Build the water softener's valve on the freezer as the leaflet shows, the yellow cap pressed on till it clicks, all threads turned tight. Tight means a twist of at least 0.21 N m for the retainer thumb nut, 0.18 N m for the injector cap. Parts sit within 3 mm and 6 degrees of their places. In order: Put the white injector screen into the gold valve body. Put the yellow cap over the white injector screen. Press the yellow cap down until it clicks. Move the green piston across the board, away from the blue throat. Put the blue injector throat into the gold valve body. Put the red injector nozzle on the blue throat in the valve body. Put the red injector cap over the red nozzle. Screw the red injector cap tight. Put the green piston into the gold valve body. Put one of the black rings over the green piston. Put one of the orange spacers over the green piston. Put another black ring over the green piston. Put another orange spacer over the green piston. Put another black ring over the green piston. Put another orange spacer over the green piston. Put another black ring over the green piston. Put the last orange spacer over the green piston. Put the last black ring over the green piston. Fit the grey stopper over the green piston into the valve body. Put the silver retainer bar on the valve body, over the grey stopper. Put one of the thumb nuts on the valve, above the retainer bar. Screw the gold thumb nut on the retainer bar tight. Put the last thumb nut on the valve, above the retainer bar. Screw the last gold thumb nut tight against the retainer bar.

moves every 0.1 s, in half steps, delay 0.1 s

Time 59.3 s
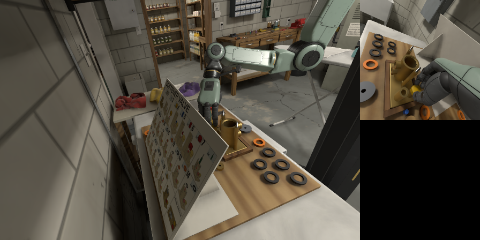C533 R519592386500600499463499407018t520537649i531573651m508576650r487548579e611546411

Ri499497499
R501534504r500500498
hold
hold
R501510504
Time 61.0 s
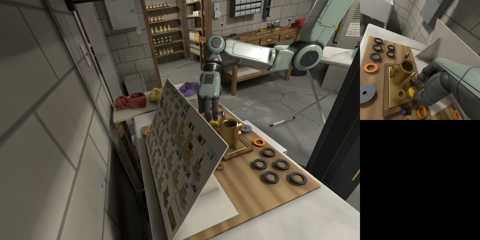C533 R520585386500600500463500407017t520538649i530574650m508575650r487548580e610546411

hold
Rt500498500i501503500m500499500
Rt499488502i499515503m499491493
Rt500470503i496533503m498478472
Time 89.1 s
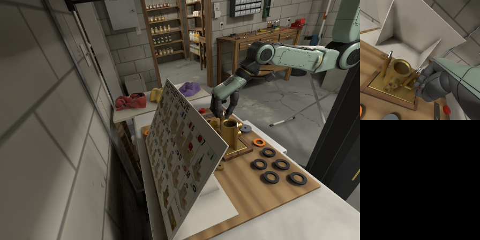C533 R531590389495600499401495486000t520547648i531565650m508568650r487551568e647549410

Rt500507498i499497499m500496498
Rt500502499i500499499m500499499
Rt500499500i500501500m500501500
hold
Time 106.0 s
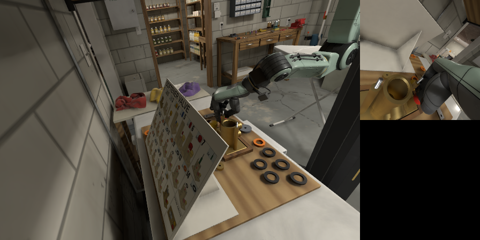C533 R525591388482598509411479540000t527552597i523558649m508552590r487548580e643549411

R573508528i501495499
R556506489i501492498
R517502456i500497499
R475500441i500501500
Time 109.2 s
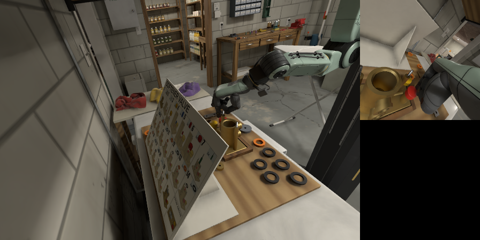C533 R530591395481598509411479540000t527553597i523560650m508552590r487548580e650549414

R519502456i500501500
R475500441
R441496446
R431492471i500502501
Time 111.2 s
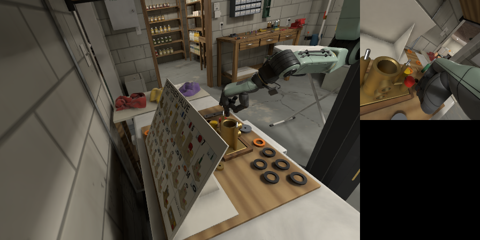C533 R537590395481598509411479540000t527553597i523557649m508552590r487548580e655548417

R478476484491524486500
R473484482490528482500
R471488483490526484500
R478490486494520487500
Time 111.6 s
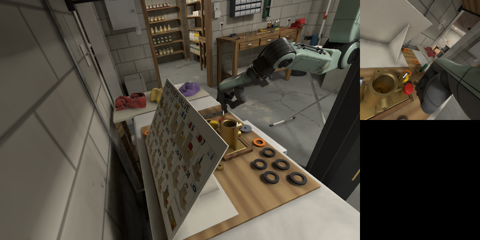C533 R533585392491599505416489554000t527553597i523557649m508552590r487548580e643549411

R489492491495514491500
hold
R498500501499502498500
R498500501
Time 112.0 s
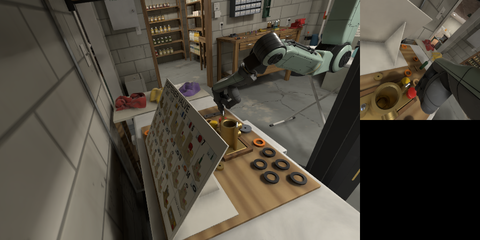C533 R530583390498600502422497563000t527553597i523557649m508552590r487548580e634549407

hold
Ri500501500
Rt499501509i499511503m499500504
Rt497491534i500531505m498506525
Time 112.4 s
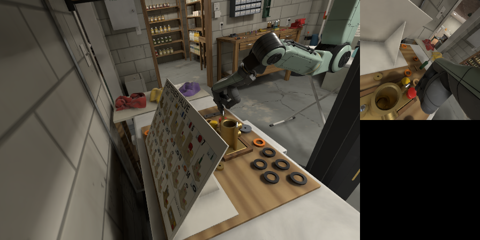C533 R530583390498600502423497563000t527553597i523557649m508552590r487548580e633549407

Rt494462550i501553503m498532550
Rt494440540i505550499m500561552
Rt496447519i506536496m502564533
Rt498468501i506518496
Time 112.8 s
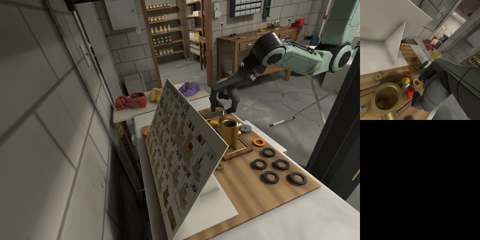C533 R530583390498600502423497563054t522520647i524607653m507581640r487548580e633549407

Rt499487498m501520501
Rm500507499
hold
Rt500505501i501498500m500499499
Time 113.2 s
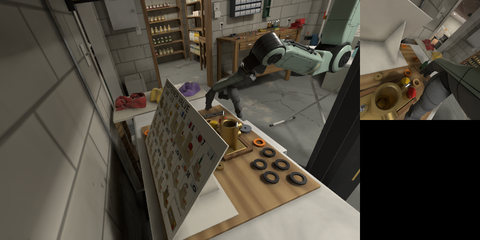C533 R530583390498600502423497563115t520488648i530625649m508625650r487548580e633549407

R500502500t500509501i500495501m500495500
R500504500t500512501i500492500m500492500
Rt500511500i500493499m500490500
Rt500511500i500494498m500489500
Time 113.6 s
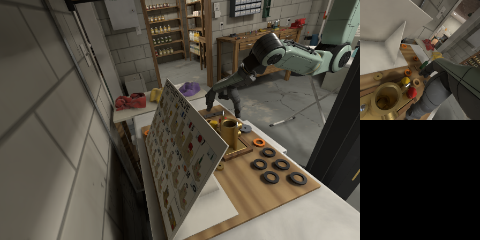C533 R530584390498600502423497563103t520496649i530617652m508621650r487548580e633549407

Rt500510500i501494499m500489500
R500500500499498503500t500511500i500492500m500489500
Rt500511500i500490500m500489500
R503500501496500501500t500510500i500489500m500489500
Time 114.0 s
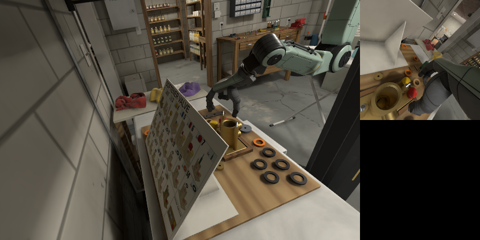C533 R530584389497600501422497563079t520509649i531608650m508607650r487548580e634549407

R501502502t500509500i500489500m500489500
R501502502497500503500t500508500i500489500m500489500
R500502500495500504500t500508500i500489500m500489500
R502502499495500504500t500507500i500490500m500495500
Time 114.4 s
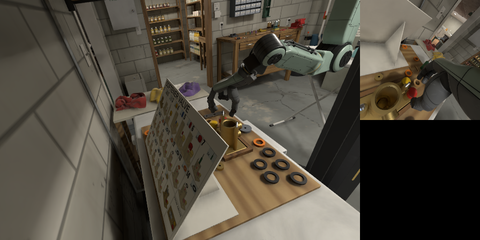C533 R530584390496600499422497563053t520521649i531594650m508593650r487548580e635550408

R503502501495500504500t500502500i500495500m500495500
R501500502496500506500t500498500i501500500m501500500
R501502502496500506500t500507498i500497499m500495499r500500499
R501504502495500504500t500501500i500498500m500499500r500500499
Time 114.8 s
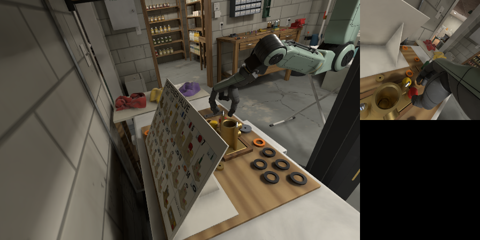C533 R530584390493600495422497563041t520526649i531586650m508586650r487548580e638550409

R501504502493500504500t500505500m500498500
R500502500492500507500t501511498i499495499m500495499r500501497
R503502501492500507500t500499500i500500501m500500501r500500501
R503504501492500507500i500501500m500501500
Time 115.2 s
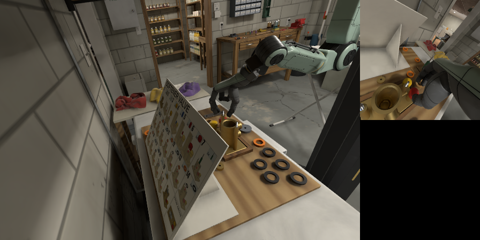C533 R530585390489599490422497563032t520532648i531583650m508583649r487549578e641550410

R501504502492500507500m500503501
R501504502492500507500
R503506501490500508500
R503506501491500510500
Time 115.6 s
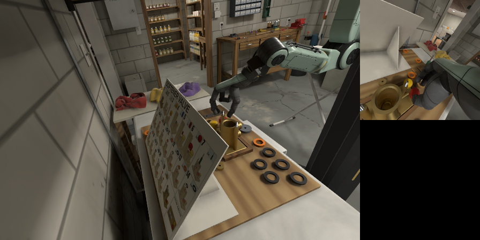C533 R530586390484597484422497563036t520528648i531584650m508584650r487548580e645549412

R501506504491500510500
R501508502490498508500
R500516500493500504500
R503524501
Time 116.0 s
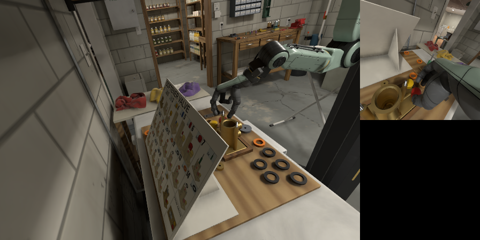C533 R530587390478595476422497563037t520528649i531584650m508584650r487548580e650549413

R500526500
R500524500t500502500i500499500m500498500
R500516500t500505500i500496500m500494500
hold
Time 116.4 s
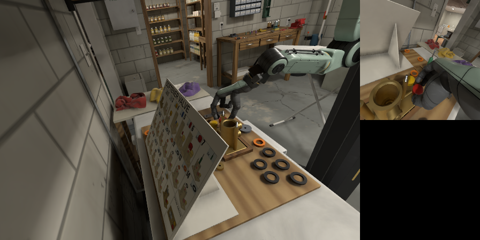C533 R530593390477594475422498563036t520528649i531584650m508584650r487548580e652549413

Rt500504500i500496500m500494500
Rt500499500i500496500m500494500
Rm500499500
Rt500508498m500496498r500500499
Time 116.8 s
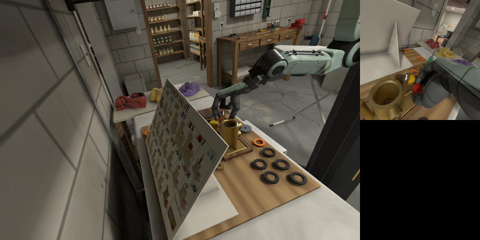C533 R530593390477594475422497563029t520530649i531579650m508577651r487548580e652549413

Rt502525493i499492497m499490495r500500497
Rt504538486i498485495m499483492r500500496
Rt505541484i498482494m499481491
Rr500500496
Ri497482494
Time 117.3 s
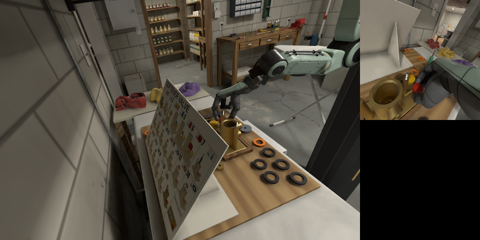C533 R531594390477594476422497563024t519534648i531578649m508576649r487548576e652549413

Rr500500497
R498500501501508502500r500501497
R497500499501518502500
R499500498500522500500r500501497
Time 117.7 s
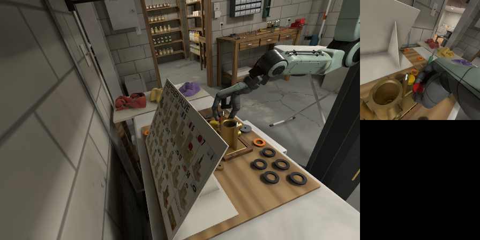C533 R531594390476594476424497565024t519534648i531578649m508576649r487549572e652549414

R499500498500522500500
R497500499500522500500r500501497
R500500500500522500500
R500500500500522500500
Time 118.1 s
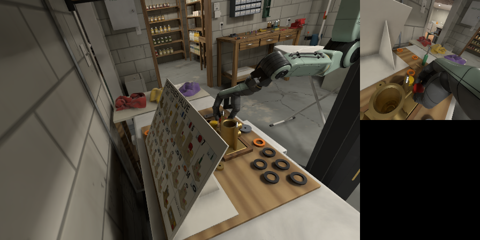C533 R530594389472594480435497576024t517534648i531577649m508577650r487550569e648549413

R500500500500522500500t509539484m499480491r500502499
R500500500500524500500
R498500501500524500500
R498500501500522500500
